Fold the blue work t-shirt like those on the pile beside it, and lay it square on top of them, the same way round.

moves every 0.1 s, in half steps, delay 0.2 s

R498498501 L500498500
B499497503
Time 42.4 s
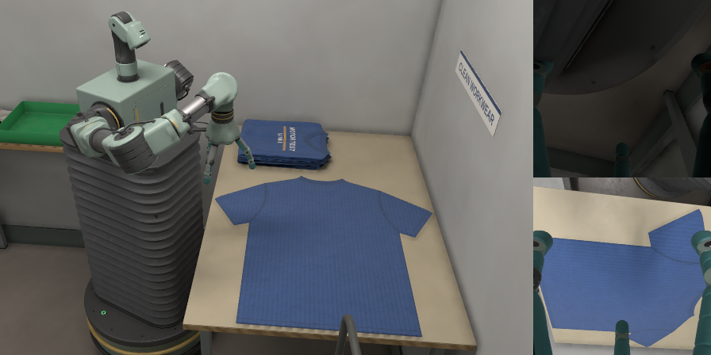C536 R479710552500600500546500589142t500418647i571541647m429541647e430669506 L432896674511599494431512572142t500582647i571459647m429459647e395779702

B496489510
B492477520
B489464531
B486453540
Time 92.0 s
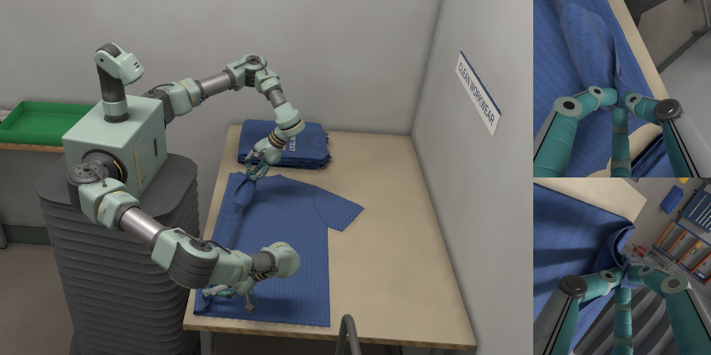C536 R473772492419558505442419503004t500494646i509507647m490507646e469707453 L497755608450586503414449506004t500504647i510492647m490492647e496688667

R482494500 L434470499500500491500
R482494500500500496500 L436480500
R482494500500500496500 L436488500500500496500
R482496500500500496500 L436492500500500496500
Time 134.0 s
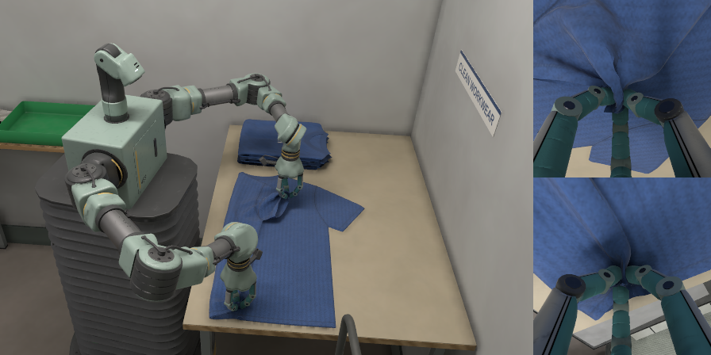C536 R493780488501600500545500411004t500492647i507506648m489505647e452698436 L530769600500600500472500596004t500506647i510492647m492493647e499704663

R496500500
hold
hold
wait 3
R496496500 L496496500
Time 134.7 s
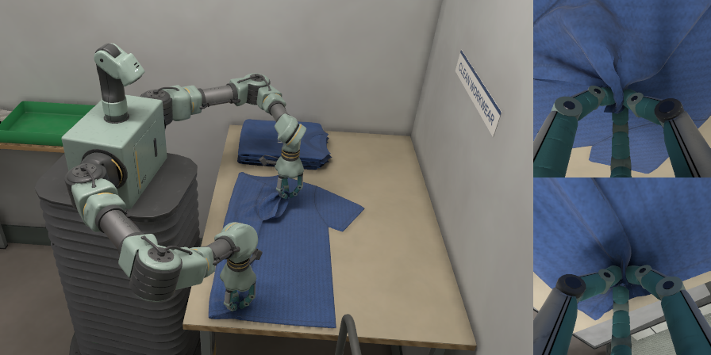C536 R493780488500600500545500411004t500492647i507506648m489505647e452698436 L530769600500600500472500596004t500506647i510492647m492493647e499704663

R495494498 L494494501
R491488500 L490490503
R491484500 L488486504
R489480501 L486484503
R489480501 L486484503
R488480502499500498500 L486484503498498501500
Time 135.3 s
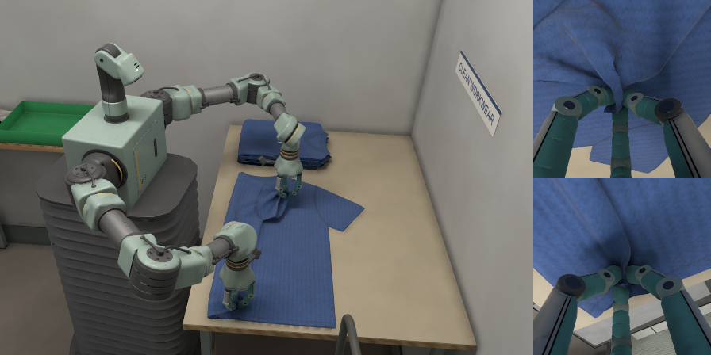C536 R492779488500600500545500411004t500492647i507506648m489505647e451697435 L529769600500600500472500596004t500506647i510492647m492493647e499703664

R488480502 L486484503
R489480501 L486484503
R489480501 L485486501
R491484500 L488488502
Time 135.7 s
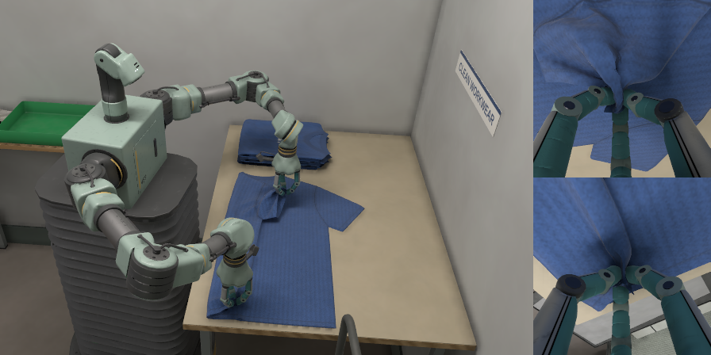C536 R491776488500600500545500411004t500492647i507506648m489505647e450695435 L527766601500600500471500596004t500506647i510492647m492493647e498702665

R492486502 L489490501
hold
hold
hold
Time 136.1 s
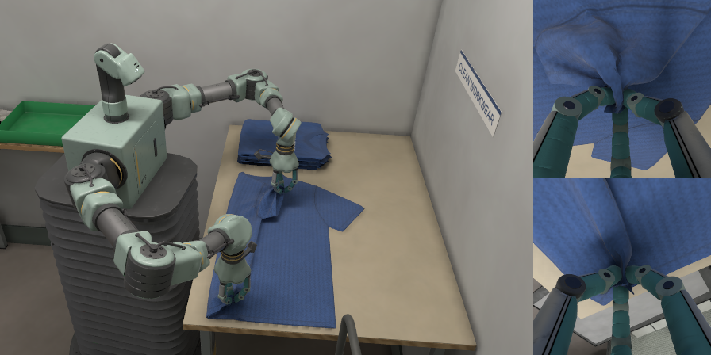C536 R489774488500600500545500411004t500492647i507506648m489505647e449694434 L525765601500600500471500596004t500506647i510492647m492493647e497700666

hold
R496496500 L494492501
R494494501 L488484502501500502500
R489490501 L479476502
R487488500 L472468503
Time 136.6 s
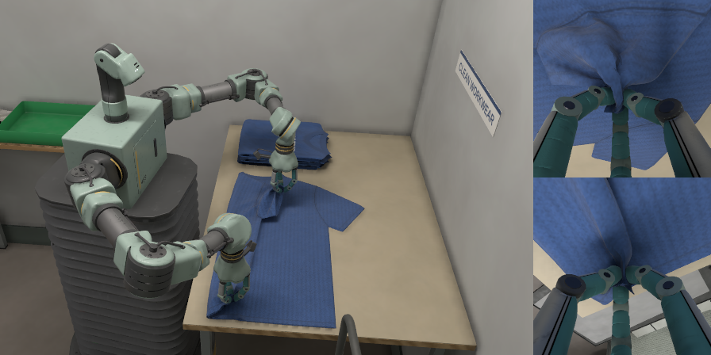C536 R489773489500600500545500411004t500492647i507506648m489505647e449694434 L525764601500600500471500596004t500506647i510492647m492493647e497700666

R483486502 L464460505499500503500
R479484502 L458454506500502504500
R475482504 L451448506
R472480503 L445444507501502506500
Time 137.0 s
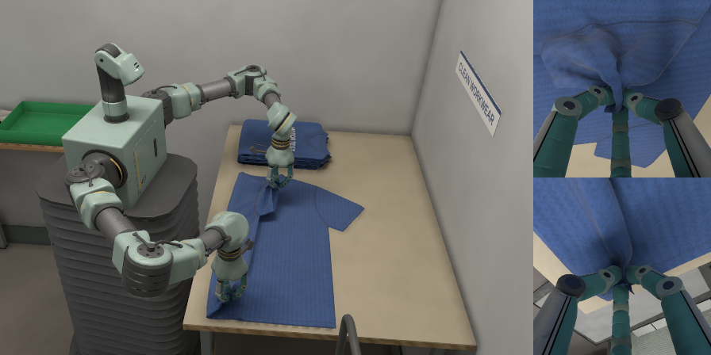C536 R487772489500600500545500411004t500492647i507506648m489505647e448693434 L520759602499600500471500596004t500506647i510492647m492493647e496697667

R471480504 L440442507
R471480504 L439442510501500506500
R469480505 L438444508501500506500
R468482504 L438444508501500506500
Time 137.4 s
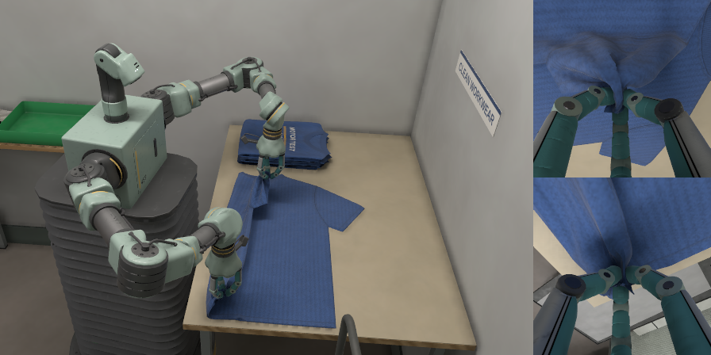C536 R483769489500600500545500411004t500492647i507506648m489505647e446692432 L512751603496600500472499596004t500506647i510492647m492493647e494691670

R468482504501500502500 L438446508501500506500
R468484504502500504500 L437448509501500506500
R468484504 L437448509500500509500
R466484504500500504500 L437448509500500509500
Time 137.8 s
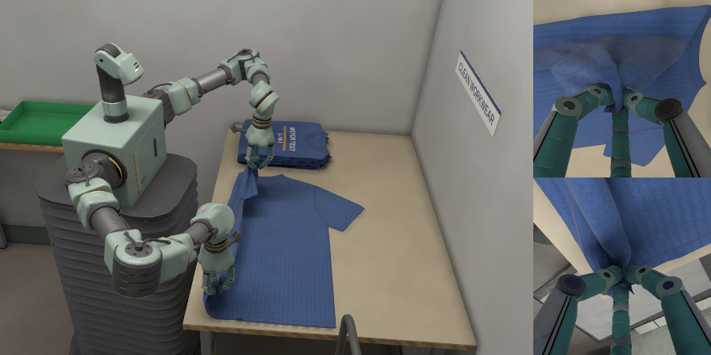C536 R478766490500600500545500411004t500492647i507506648m489505647e444690431 L502742604493600501472498596004t500506647i510492647m492493647e491685672

R466484504500500504500 L437448509501500511500e486472508
R466486504500500504500 L438452511500500509500
R465488503500500504500 L437458509501500511500
R465490503500500504500 L438464508500500509500
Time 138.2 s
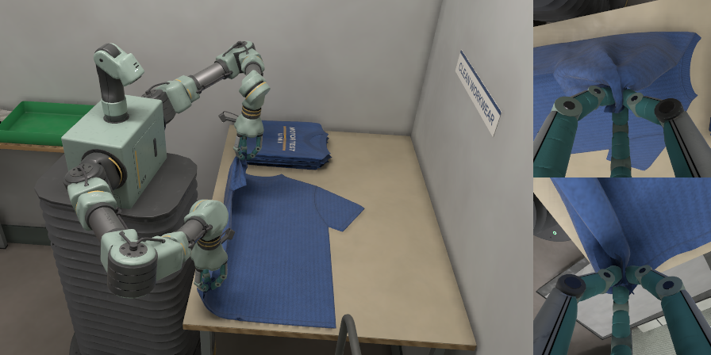C536 R473764491498600501545501411004t500492647i507506648m489505647e442689430 L492734606488599501472496596004t500506647i510492647m492493647e488679674

R465492503501500506500 L438470508501500511500
R467494502499500507500 L440478507501500511500
R467496502500500509500 L442484506503500514500
R470498503500500509500 L445488507501500515500e487478505
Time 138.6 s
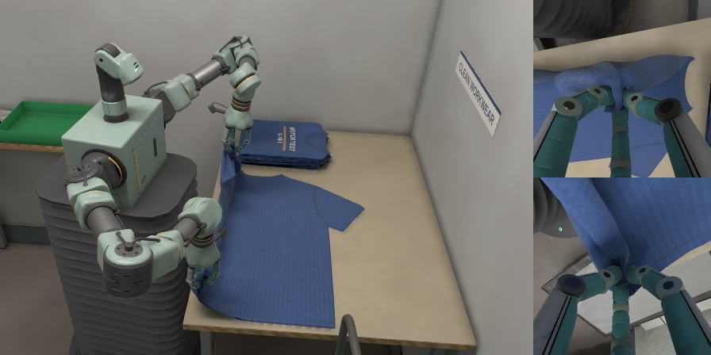C536 R468763491495600501545503411004t500492647i507506648m489505647e440689429 L482729607483599501472494596004t500506647i510492647m492493647e485675676

R470498503500500509500 L448492505501500515500e481464503
R472498503500500509500 L453494505500500513500e472450503
R476498502 L457496505500500513500e470444500
R480498501501500506500 L463496504501500511500e473446496
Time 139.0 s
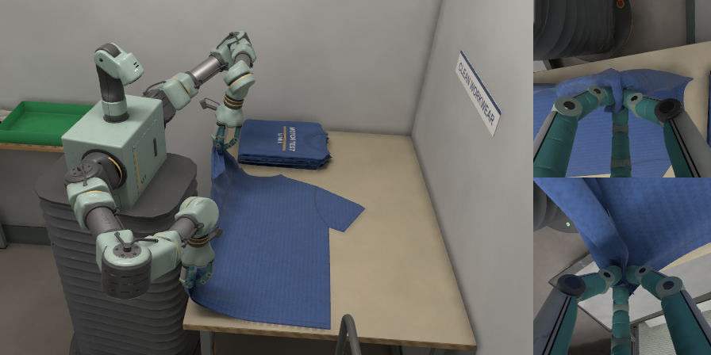C536 R463763491490600501545505411004t500492647i507506648m489504647e440689429 L473727608476597502473491596004t500506647i510492647m492493647e483672677

R484498500500500504500 L472496503500500509500e478456496
R488498499500500504500 L480496501e484466495
Le491480496
hold
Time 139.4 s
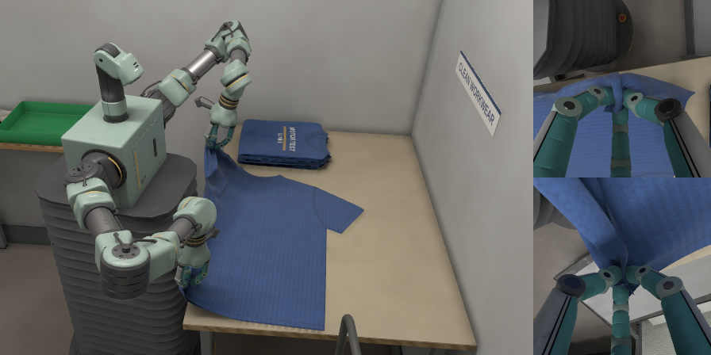C536 R460763492487599501544507411004t500492647i507506648m489504647e439689429 L468727608470595502474489596004t500506647i510492647m492493647e478663676

R496498502 L496498502
hold
hold
hold
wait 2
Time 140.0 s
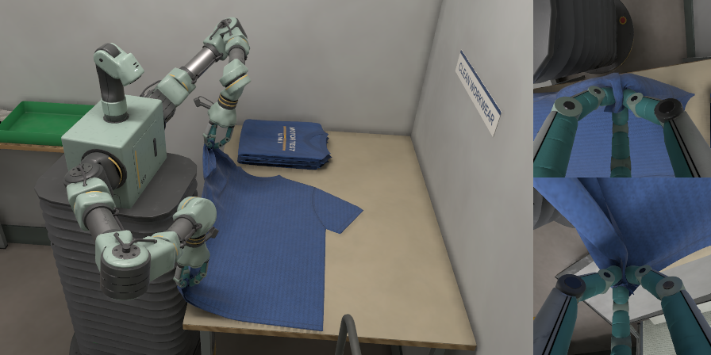C536 R459763492486599501544507411004t500492647i507506648m489504647e439689429 L467727609469595502474489596004t500506647i510492647m492493647e476660676

hold
R494502501
R488508499499500503500
R482518500501500506500
R477528499500502509500
R475534500500502509500
R475536500500502509500
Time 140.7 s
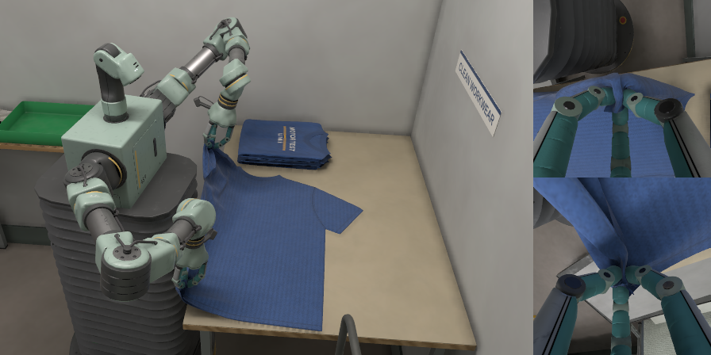C536 R458765492484599501544508411004t500492647i507506648m489504647e439690429 L467727609469595502474489596004t500506647i510492647m492493647e476660676

R477536499499500507500
R478538501499500507500
R479540500
R481540499500500504500
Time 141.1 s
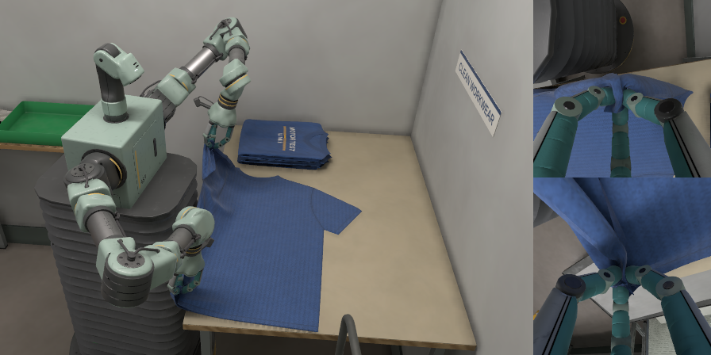C536 R454771492479598501543510410004t500492647i507506648m489504647e440694428 L467727609469595502474489596004t500506647i510492647m492493647e476660676

R486534499500500504500
R490526498
R495514498
hold
